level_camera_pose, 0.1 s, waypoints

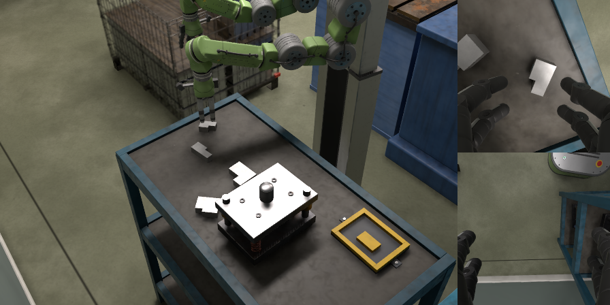R -201 1100 1779, 0 100 0, 58 0 -81, 126, tips 18 -74 147, 18 74 147, -18 74 147, -18 -74 147. L -138 1101 1380, 0 100 0, -11 0 99, 59, tips 18 38 147, 18 -37 147, -18 -37 147, -18 37 147. Base. Camera 2152, -4 69 73, 100 5 0
R450775695500600500558500419126t500500500i500500500m500500500r500500500 L465775595500600500489500599059t500500500i500500500m500500500r500500500 B500500500

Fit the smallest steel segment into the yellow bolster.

L465775595500600500488500599059 B500581408
